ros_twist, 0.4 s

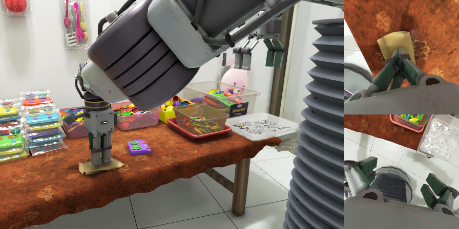R 507 -21 630, 0 0 -100, 0 -100 0, 112. L 662 398 382, 0 0 -100, 99 11 0, 0. Camera -24 567 724, 83 -48 -30, -50 -87 1

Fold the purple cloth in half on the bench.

right_twist: {linear: {x: 0.000, y: 0.000, z: 0.000}, angular: {x: 0.00, y: 0.00, z: 0.00}}
right_gripper: {position: 0.112}
left_twist: {linear: {x: -0.032, y: -0.006, z: -0.006}, angular: {x: 0.00, y: 0.00, z: 0.00}}
left_gripper: {position: 0.000}
